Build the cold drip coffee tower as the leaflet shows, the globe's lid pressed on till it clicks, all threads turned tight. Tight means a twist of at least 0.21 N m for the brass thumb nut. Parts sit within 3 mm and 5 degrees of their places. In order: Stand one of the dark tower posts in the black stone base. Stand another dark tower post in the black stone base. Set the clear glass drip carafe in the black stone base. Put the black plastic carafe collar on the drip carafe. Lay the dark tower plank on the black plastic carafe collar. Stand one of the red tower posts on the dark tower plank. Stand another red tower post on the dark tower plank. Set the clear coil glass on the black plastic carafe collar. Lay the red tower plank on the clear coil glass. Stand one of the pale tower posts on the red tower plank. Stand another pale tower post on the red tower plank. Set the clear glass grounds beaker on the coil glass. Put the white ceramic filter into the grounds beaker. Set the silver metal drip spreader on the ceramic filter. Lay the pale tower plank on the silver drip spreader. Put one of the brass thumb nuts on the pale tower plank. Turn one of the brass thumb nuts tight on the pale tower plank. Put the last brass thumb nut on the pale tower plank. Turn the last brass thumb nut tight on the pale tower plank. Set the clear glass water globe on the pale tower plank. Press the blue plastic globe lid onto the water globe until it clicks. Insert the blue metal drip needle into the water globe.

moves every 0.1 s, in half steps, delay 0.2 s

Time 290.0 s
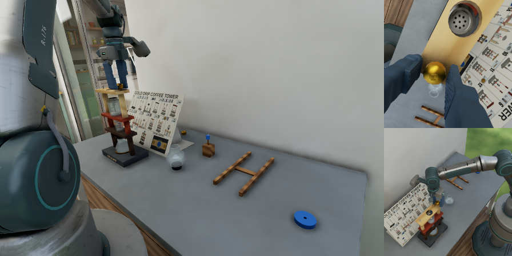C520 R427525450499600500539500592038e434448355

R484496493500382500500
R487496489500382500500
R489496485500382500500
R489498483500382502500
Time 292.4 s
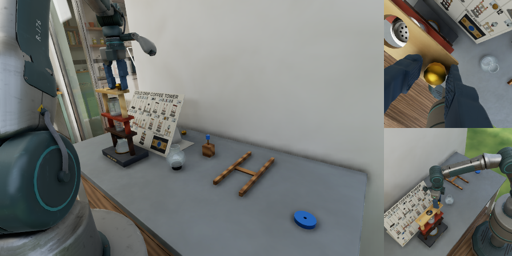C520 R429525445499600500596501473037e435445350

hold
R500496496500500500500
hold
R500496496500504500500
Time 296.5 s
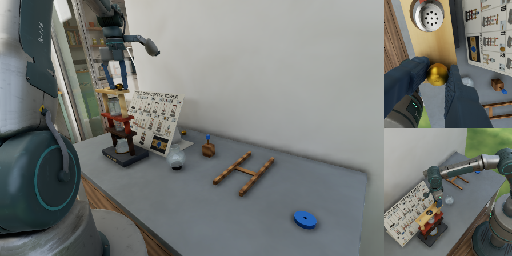C520 R428526447498600501593501537029e435446352

R500498498500494500500
R502498502500470500500
R502498508500442498500
R499498510500414498500
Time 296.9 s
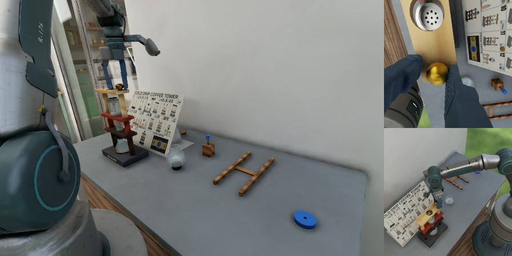C520 R428525447499600501592501538038e435446352

R490498509500392500500
R484496505500382500500
R482496503502380500500
R482496501502382500500
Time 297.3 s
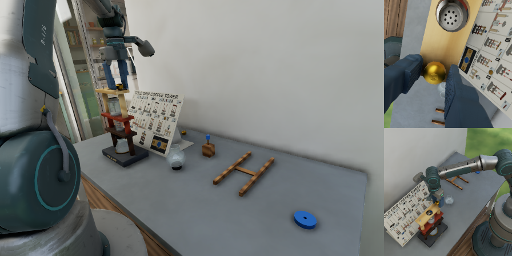C520 R428526449499600500558500582038e435448355

R484496497500382500500
R486496493500382500500
R485498489500382500500
R487496485500382500500
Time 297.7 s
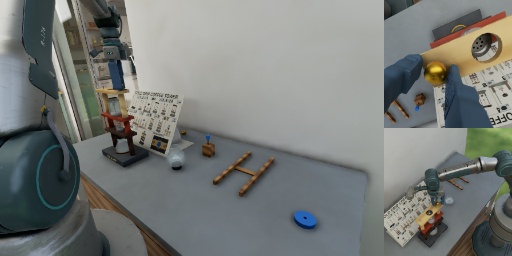C520 R424525450499600500476499597038e433448356

R489496483500380500500
R493498480500380500500
R497498478500382500500
R501496478500382500500
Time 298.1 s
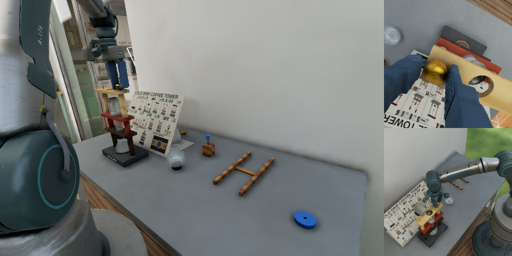C520 R421525448499600501411499546038e432447353

R505496480500382500500
R509498482498382500500
R511498483498382498500
R515498485500380498500
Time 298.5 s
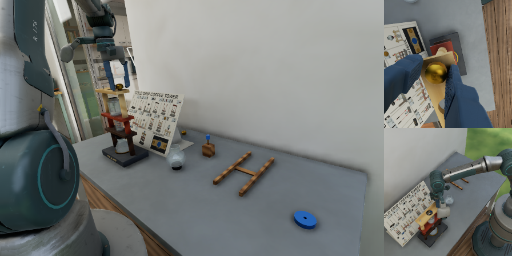C520 R421525444499600501407499463038e433445350

R515498487500380500500
R518496491500382500500
R518498497500382498500
R520498501500382498500
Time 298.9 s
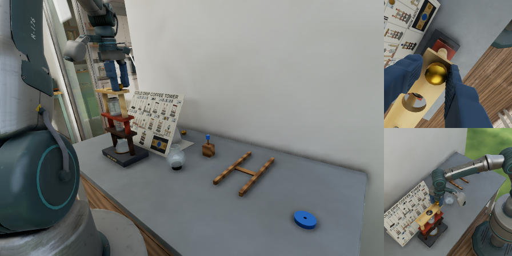C520 R424526442498600501467500405038e434444347

R518498503500380498500
R516496505500380498500
R513496509502384498500
R509498510502402498500
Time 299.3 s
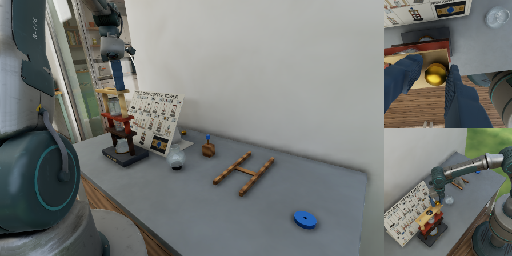C520 R427526442498600500550501413038e435444348

R506498508502422498496
R500496504500456500500
R498496500500484500493
R496498498
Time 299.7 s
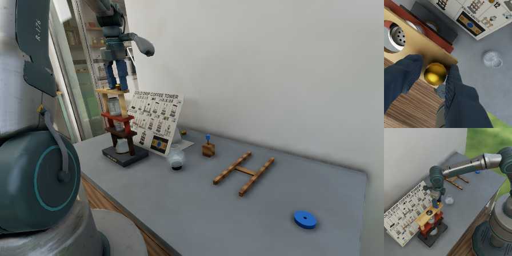C520 R429526444499600500595501467038e435445350

R498498496502502500489
hold
R500496498
R500496498500500500500
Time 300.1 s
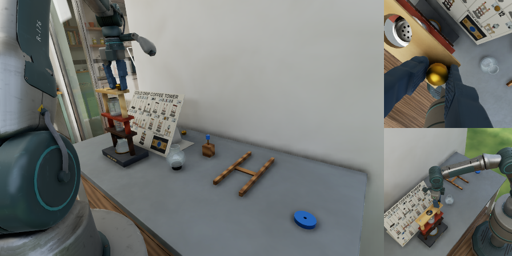C520 R428526445499600500597501474029e435445350

R500496498500504500500
R500496494500528500500
R497496490500558502500
R495496488500588502500
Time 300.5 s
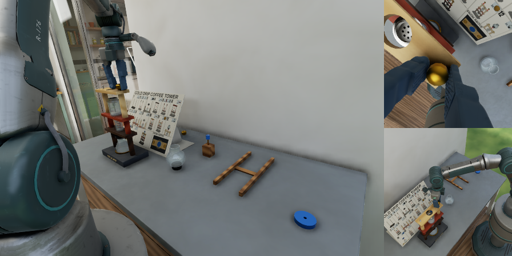C520 R428526445499600501596501473029e435445350

R491496488500608502500
R489496489500616502500
R488496493500618502500
R486496495500618502500
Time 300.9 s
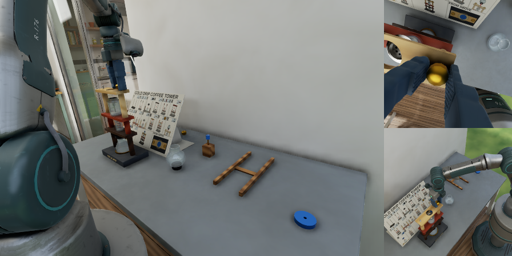C520 R427526443499600501567501425029e435445349

R486496499500620502500
R486496503502620502500
R488496505502618502500
R490496509502618502500
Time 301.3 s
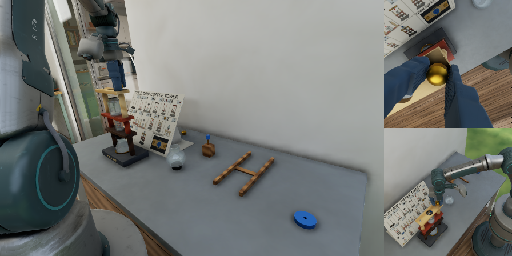C520 R425526442500600500488500401029e434444349

R493496510502618502500
R495496512502620502500
R497496514502620502500
R501496514502618502500
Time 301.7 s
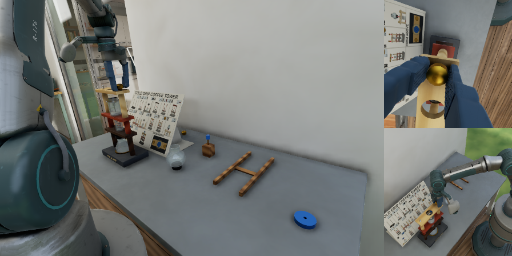C520 R422526443499600500417499444029e433445350

R505496514502618500500
R507496514502618500500
R511496511502618500500
R513496509502618500500
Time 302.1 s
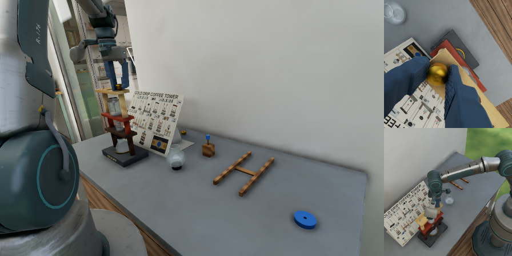C520 R421526446499600499403499526029e433447353

R516496507502620500500
R518496505502620500500
R518496501502618500500
R518496497502618500500
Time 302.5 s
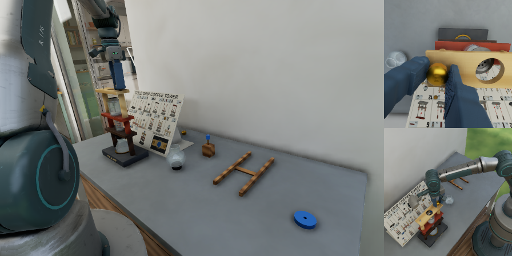C520 R423526449498600500456500590029e433448355

R518496495502618498500
R516496491500618498500
R513496489500616498500
R511496487500600500500
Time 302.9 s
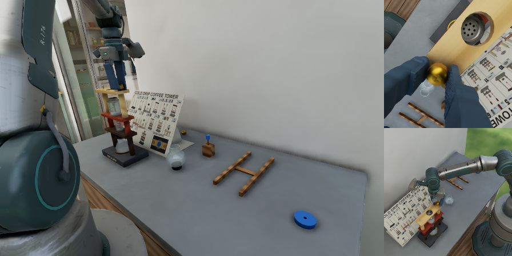C520 R426526449498600500539500592029e434448354

R507496490500578500500
R506496492500544500500
hold
hold
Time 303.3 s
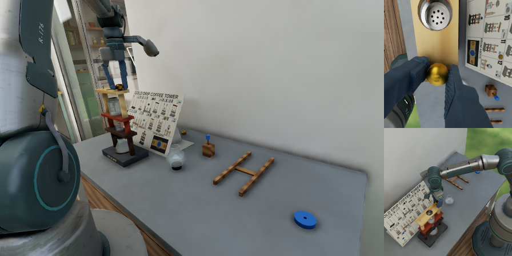C520 R428526447498600501590501544029e435446352

hold
R502496496498500500510
R502496496498500500509
hold
hold
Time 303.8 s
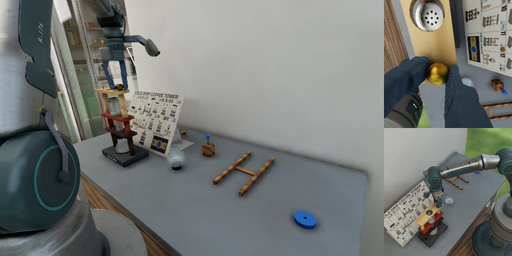C520 R428526447498600501593501537029e435446352

hold
hold
R500498500502484500500
R502498506502458500500
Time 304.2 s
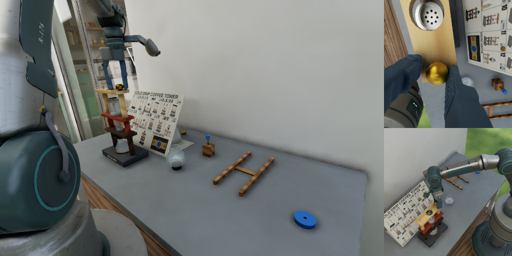C520 R428526447498600500593501537038e435447353

R500496508500426498500
R495496510500400498500
R486498509500386500500
R484498505500382500500
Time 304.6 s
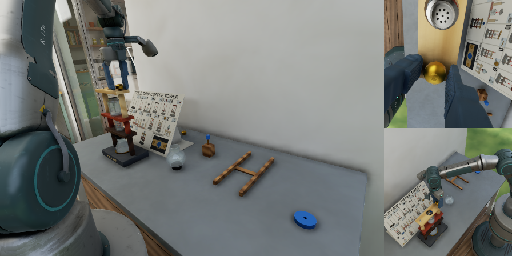C520 R428526449499600500573500569038e435447354

R484496501502382500500
R482496497502382500500
R482496493500382500500
R483496491500380500500
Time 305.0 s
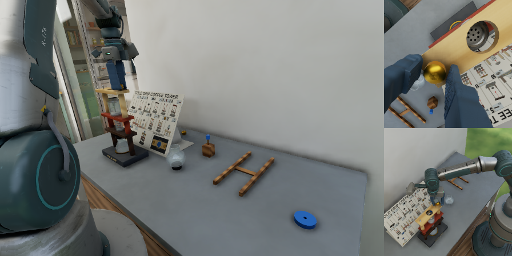C520 R425526450499600501497499600038e434448356

R487496489500380500500
R489496485500382502500
R491498480500382500500
R495498478500382500500
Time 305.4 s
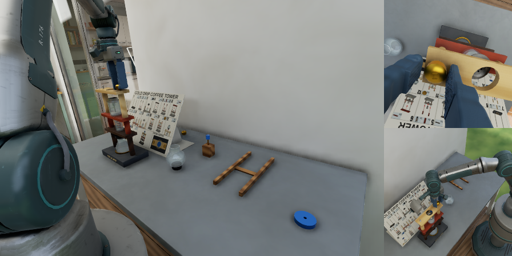C520 R422526449499600501422499563038e432448354

R499498478500382500500
R505498480500382500500
R507498482500382500500
R509496482500380498500
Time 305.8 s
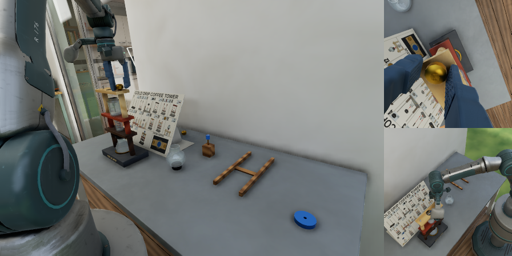C520 R421526445499600501401499483038e432446351

R513496483500380498500
R515498487498382498500
R518498491498382498500
R518498495500382498500
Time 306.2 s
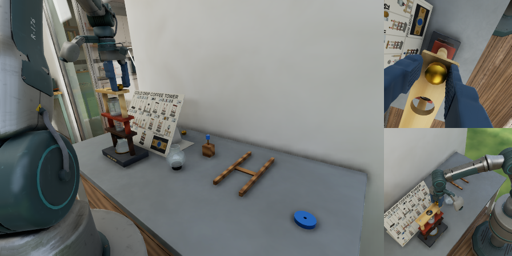C520 R423526442499600501448500415038e433444348

R518496497500382500500
R518496501500382498500
R516498505500380498500
R514498507500380498500
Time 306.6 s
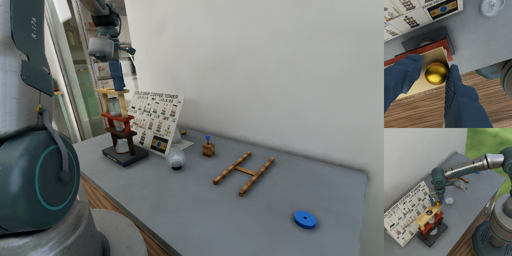C520 R426526442498600501530501405038e434444348

R513498509502392500500
R508498508502410500500
R504496506502440498496
R498496502500472498500
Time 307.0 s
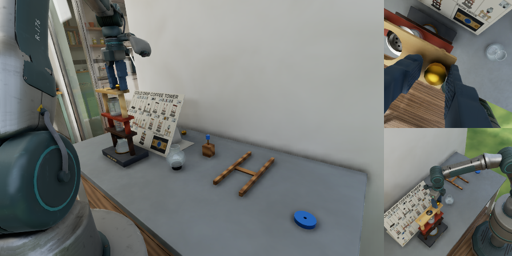C520 R429526444498600501590502456038e435445350

R496496500500492500493
R496498498
R498498498502502500489
hold
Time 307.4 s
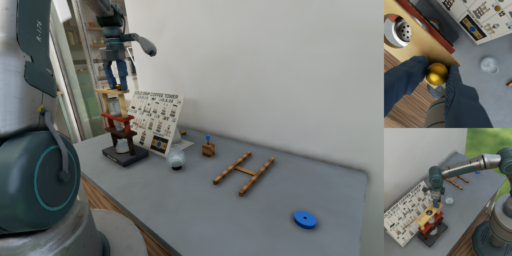C520 R429526445499600500597501475031e435445351

hold
hold
R500496494500516500500
R500498492500542500500
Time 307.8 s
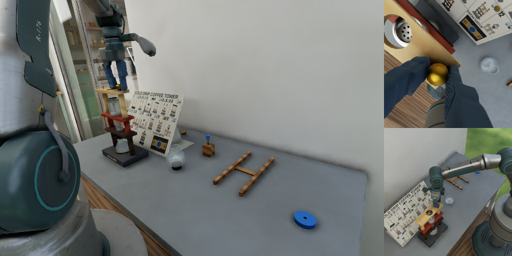C520 R428526445499600501597501474028e435445351

R497498488500572502500
R493498486500598502500
R489498487500614502500
R487496491500618502500
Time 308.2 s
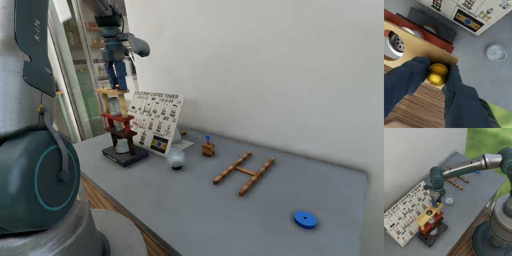C520 R428526444499600501581501441028e435445350

R486496493500618502500
R486496497500618502500
R486496501500620504500
R486496503500620504500
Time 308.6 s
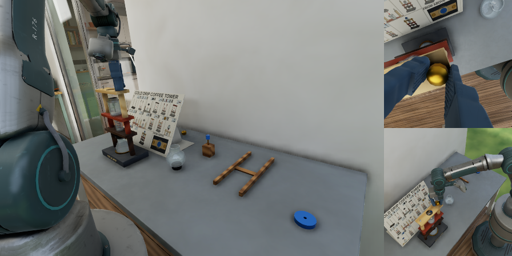C520 R425526442500600501509501400028e434444348

R488496507502618502500
R491496511502618502500
R493496512502618502500
R495496514502618502500
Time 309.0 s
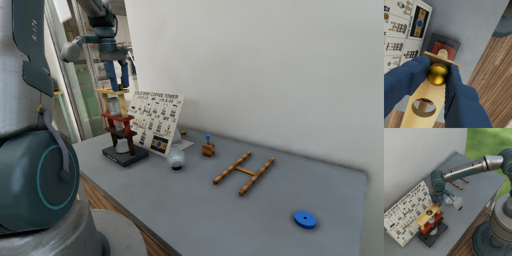C520 R423526443500600500431500428028e433445349

R499496514502618502500
R501496516502618502500
R505496516502620502500
R509496514504620502500
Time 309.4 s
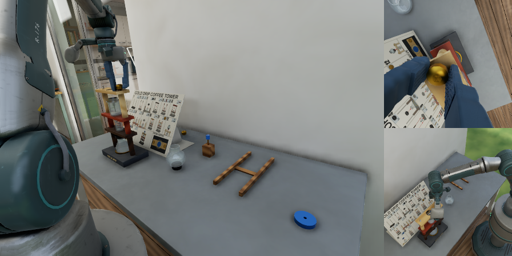C520 R421526446499600499400499505028e432446352

R511496511504618500500
R515496509504618500500
R516496507502618500500
R518496503502618500500
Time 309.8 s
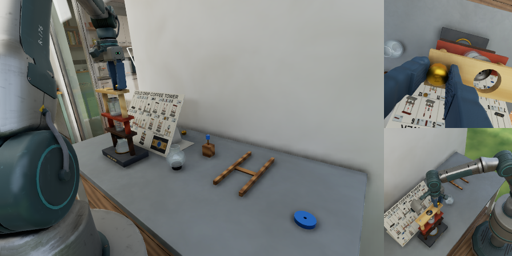C520 R422526448499600500438500579028e433448354

R518496501502618500500
R518496497502620500500
R518496493502620500500
R515496489502618498500
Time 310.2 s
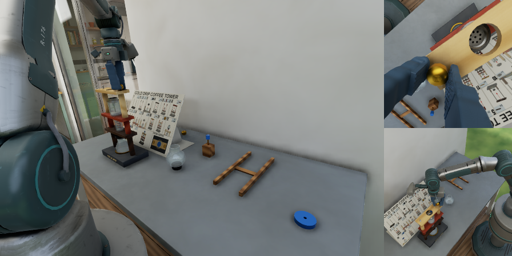C520 R425526449498600500518500598028e434448355

R513496487500608498500
R509496487500590498500
R507496490500562498500
hold
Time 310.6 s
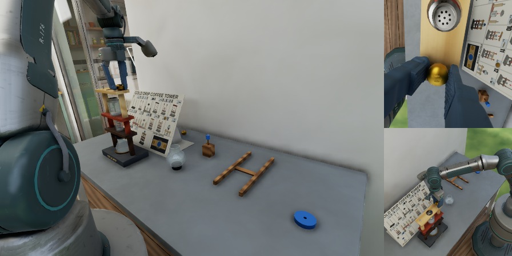C520 R428526448498600501584501555028e435447353

hold
R502496496500500498500
hold
hold
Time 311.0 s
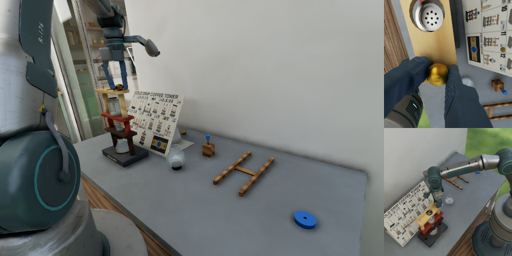C520 R428526447498600501593501537028e435446352

R502496496500498500510
hold
hold
hold
R500498502500484498500
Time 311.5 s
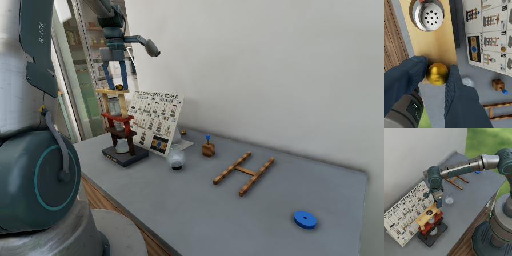C520 R428526447498600501593501537038e435446352

R502498506500456498500
R501498510500424500500
R494496508500400500500
R488496507500384500500
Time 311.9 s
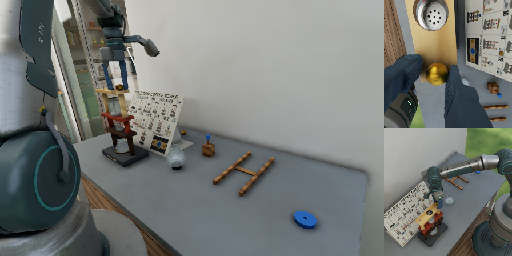C520 R428526448499600501587500549038e435447353

R484498505500380500500
R482498501502378500500
R482496497502378500500
R482496493502378500500
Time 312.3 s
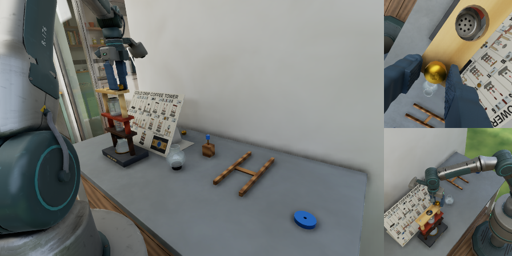C520 R426526450499600500527500596038e434448356

R485496491500380500500
R487496487500380500500
R489496483500380500500
R491498480500378500500
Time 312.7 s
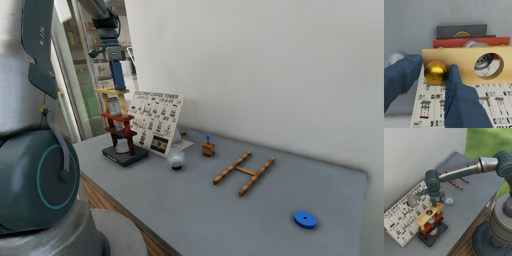C520 R423526450499600501444499583038e433448355

R495498480500378500500
R501498478500378500500
R505496478500380500500
R509498480498380498500
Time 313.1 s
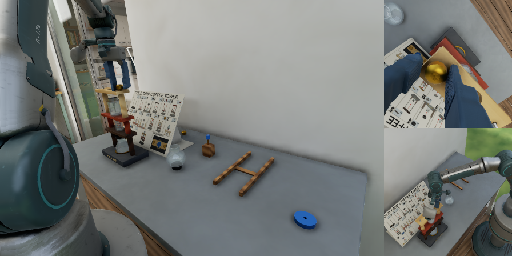C520 R421526446499600501400499510038e432446352

R511498483498380498500
R513498485500378498500
R515496487500378500500
R516496491500390500500
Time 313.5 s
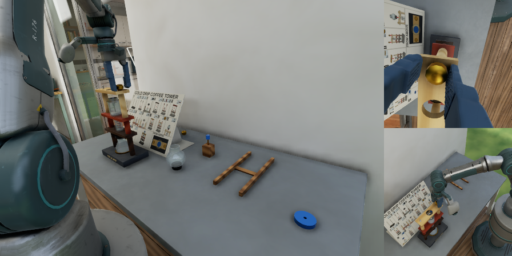C520 R422526443499600501428500430038e433445349

R516498495500408498500
R510498497500438498496
R504498500500470498500
R500498502500492500493
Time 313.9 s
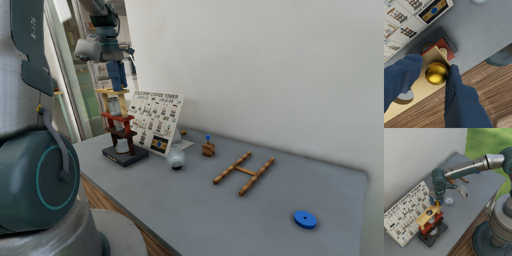C520 R425526442498600501499501400038e434444347

R500498502
R502496500500502500489
hold
hold
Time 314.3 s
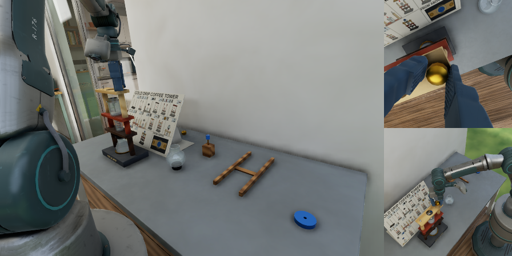C520 R425526442498600501512501401031e434444348

hold
R498496500502524500500
R494496500502564500500
R490496501502594500500
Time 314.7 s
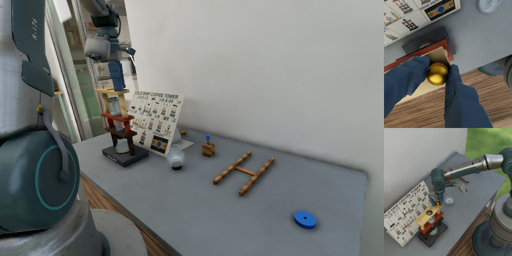C520 R425526442499600500512500401029e434444348

R490496505502606500500
R490496507502608502500
R492496508502606502500
R495496510502606502500
